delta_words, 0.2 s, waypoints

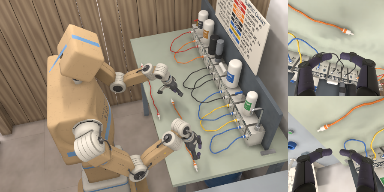R 184 1325 811, 42 91 3, 24 -14 96, 17, tips 0 -17 130, 0 16 131. L 104 1326 1202, 40 91 15, -60 13 79, 18, tips 0 18 130, 0 -17 130. Base. Camera 1428, -5 74 67, 100 7 0

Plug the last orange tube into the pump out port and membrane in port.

R left 1 down 4 near 2 cw 5 open 9t500495501i500505500 L left 3 down 4 away 2 ccw 5 open 7t500504500i500496500 B500500500
